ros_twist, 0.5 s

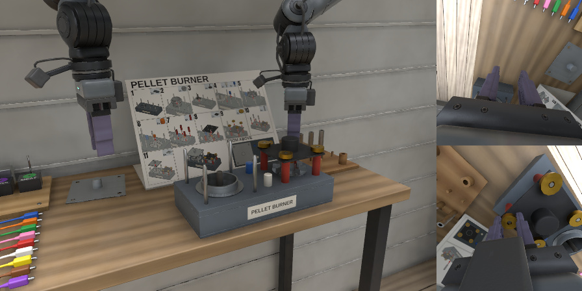R 296 -170 132, 0 0 -100, -82 57 0, 27. L 258 279 187, 0 0 -100, 99 12 0, 36. Base. Camera -367 312 373, 88 -37 -31, -40 -92 -3

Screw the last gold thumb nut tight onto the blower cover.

right_twist: {linear: {x: 0.000, y: -0.001, z: 0.000}, angular: {x: 0.00, y: 0.00, z: -2.25}}
right_gripper: {position: 0.017}
left_twist: {linear: {x: 0.000, y: 0.000, z: 0.000}, angular: {x: 0.00, y: 0.00, z: 0.00}}
left_gripper: {position: 0.036}
cmd_vel: {linear: {x: 0.000, y: 0.000}, angular: {z: 0.000}}
